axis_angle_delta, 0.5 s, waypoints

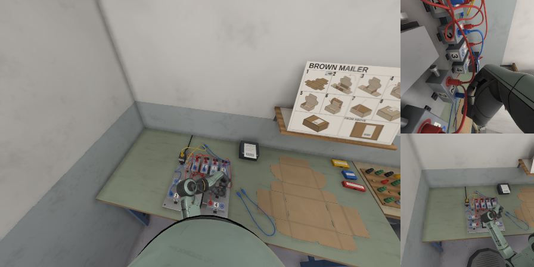R 439 -93 80, -17 -73 -66, 96 -26 4, 0, tips 20 46 128, 25 63 130, 8 53 86, -14 49 76. Base. Head 7 46. Camera 107 9 835, 69 8 -72, 11 -99 0

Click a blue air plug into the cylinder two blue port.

position: 0.0 -0.1 -1.5; rotation: 0.01 1.00 0.09 0.5; gripper: 0.1; thumb: 0.5 2.0 -1.1; index: 0.4 -1.8 -1.1; middle: 0.0 0.0 -0.6; ring: 0.0 0.1 -0.5
base: 0.0 0.0 0.0
